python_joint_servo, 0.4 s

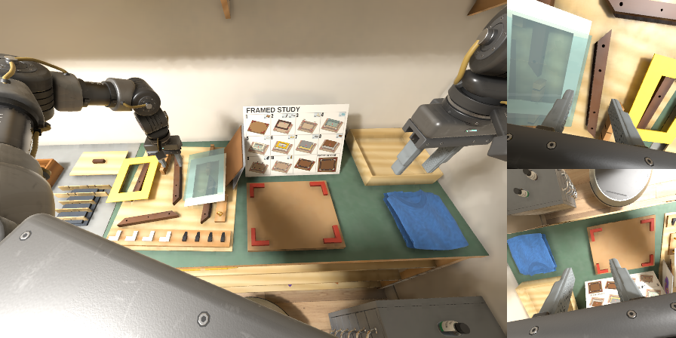R joints 133 24 -113 117 -68 32 157, 450 -170 462, 0 0 -100, -42 91 0, 50. L joints 91 56 -121 86 -60 3 145, 496 490 145, -1 0 -100, -41 91 0, 50. Torso joints 835. Base. Head 20 52. Camera 121 26 763, 58 21 -79, 34 -94 0
right.servo_j([2.314, 0.418, -1.978, 2.042, -1.189, 0.566, 2.732])
right.gripper.move(0.050)
left.servo_j([1.584, 0.973, -2.115, 1.496, -1.046, 0.053, 2.523])
left.gripper.move(0.050)
torso.move(0.835)
base.move(0.000, 0.000, 0.000)
head.move(0.348, 0.908)

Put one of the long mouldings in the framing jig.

right.servo_j([2.313, 0.419, -1.978, 2.044, -1.188, 0.564, 2.734])
left.servo_j([1.357, 0.849, -2.115, 1.137, -0.867, 0.143, 2.489])
head.move(0.347, 0.907)
